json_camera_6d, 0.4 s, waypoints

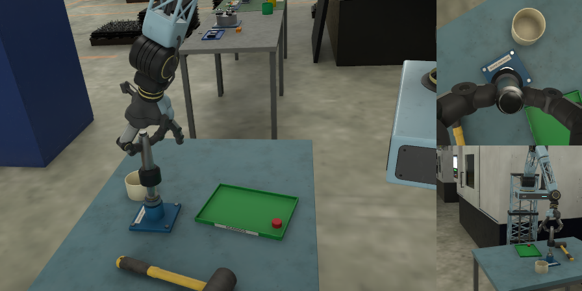R -194 2 1057, -20 69 70, 69 -40 60, 22, tips 0 -24 158, 30 99 175, 0 21 160, -30 97 176. Camera 1591, -9 -87 -48
{"arm": {"position": [-0.194, 0.002, 1.057], "rotation": [-0.690, -0.606, 0.396, 0.695, -0.402, 0.597], "gripper": 0.022, "thumb": [0.000, -0.024, 0.158], "index": [0.030, 0.099, 0.175], "middle": [0.000, 0.021, 0.160], "ring": [-0.030, 0.097, 0.176]}}

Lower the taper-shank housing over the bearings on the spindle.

{"arm": {"position": [-0.194, 0.045, 1.086], "rotation": [-0.688, -0.615, 0.385, 0.695, -0.405, 0.594], "gripper": 0.007, "thumb": [0.000, -0.010, 0.150], "index": [0.030, 0.099, 0.175], "middle": [0.000, -0.002, 0.147], "ring": [-0.030, 0.096, 0.176]}}
